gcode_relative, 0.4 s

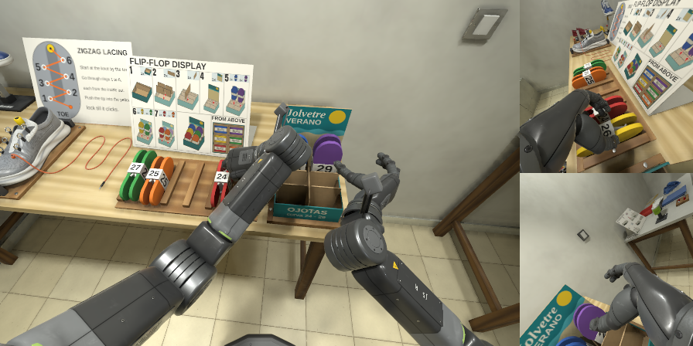R 450 -223 1073, 97 15 -22, 15 -99 0, 84, tips 15 -3 124, 24 96 126, 7 97 125, -10 40 66, -21 39 59. L 539 37 966, 43 -4 -90, -11 -99 -1, 47, tips 15 -16 125, 24 -78 125, 6 -77 125, -10 -41 66, -21 -39 60. Base. Head 0 48. Camera 71 -2 1463, 67 0 -75, 0 -100 0

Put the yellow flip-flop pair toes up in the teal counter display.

T1 G91 G1 X-10.1 Y-10.2 Z-1.0 A0.0 B0.2 C3.7 S84.0
T2 G91 G1 X-0.4 Y0.1 Z-3.2 A-0.1 B-0.1 C0.2 S47.2
